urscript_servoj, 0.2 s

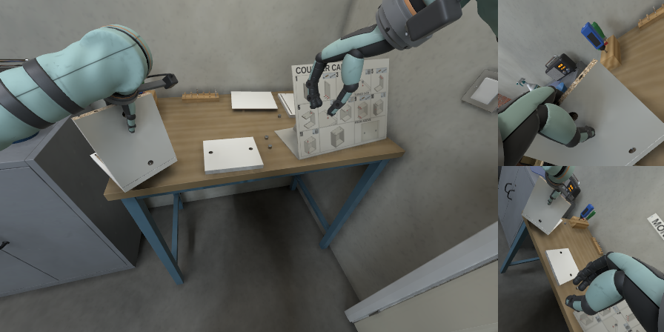R joints 94 84 -33 117 136 -111 73, 438 -218 304, 0 0 -100, 91 42 0, 18, tips 12 24 105, 18 55 105, 4 55 106. L joints 99 42 -58 85 104 -143 144, 626 145 189, 9 8 -99, -78 -62 -11, 10, tips 13 -28 104, 17 -51 105, 3 -52 106. Torso joints 195. Base. Head -14 32. Camera 180 -22 439, 70 -20 -68, -24 -97 5
servoj([1.6341, 1.4637, -0.5766, 2.0387, 2.3748, -1.9370, 1.2658]) # right
rq_move(199) # right
set_thumb([0.012, 0.024, 0.105]) # right
set_index([0.018, 0.055, 0.105]) # right
set_middle([0.004, 0.055, 0.106]) # right
servoj([1.7247, 0.7397, -1.0159, 1.4808, 1.8156, -2.4940, 2.5140]) # left
rq_move(222) # left
set_thumb([0.013, -0.028, 0.104]) # left
set_index([0.017, -0.051, 0.105]) # left
set_middle([0.003, -0.052, 0.106]) # left
set_torso([0.195])
set_base([0.000, 0.000, 0.0000])
set_head([-0.2448, 0.5629])

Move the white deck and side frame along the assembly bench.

servoj([1.6307, 1.4657, -0.5751, 2.0415, 2.3738, -1.9344, 1.2651]) # right
set_thumb([0.013, 0.025, 0.105]) # right
set_index([0.018, 0.055, 0.106]) # right
servoj([1.7348, 0.7413, -1.0235, 1.4828, 1.8158, -2.4971, 2.5181]) # left
rq_move(255) # left
set_thumb([0.016, -0.054, 0.092]) # left
set_index([0.017, -0.034, 0.098]) # left
set_middle([0.004, -0.041, 0.101]) # left
set_base([0.000, 0.000, 0.0001])
